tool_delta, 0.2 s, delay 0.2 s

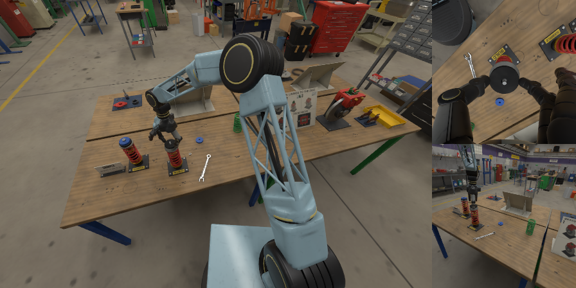R -255 679 594, -3 100 -7, -90 0 44, 60, tips 0 -41 176, 30 108 169, 0 41 178, -30 108 170. Camera 935, 0 76 65, 100 0 0

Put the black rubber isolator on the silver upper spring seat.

R499501516500500500485t500505499m500492499r500500500
